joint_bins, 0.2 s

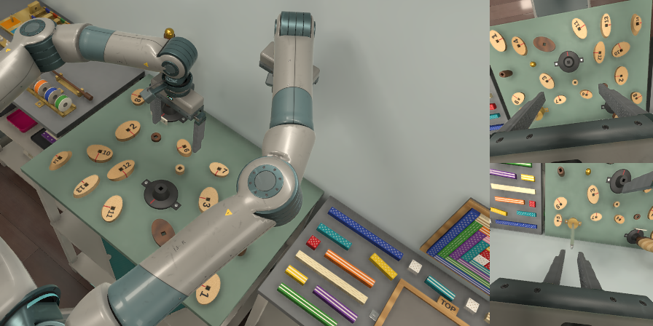R joints 114 19 -99 54 -78 93 -146, 795 -188 363, 20 0 -98, -1 100 0, 30. L joints 95 14 -79 86 -86 103 -107, 625 10 233, 0 0 -100, 0 100 0, 128. Torso joints 660. Base. Camera 51 -503 1199, 52 27 -81, 60 -79 13

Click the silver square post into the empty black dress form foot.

127 128 128 129 128 127 128 59 128 128 128 128 128 128 128 255 128 128 128 128
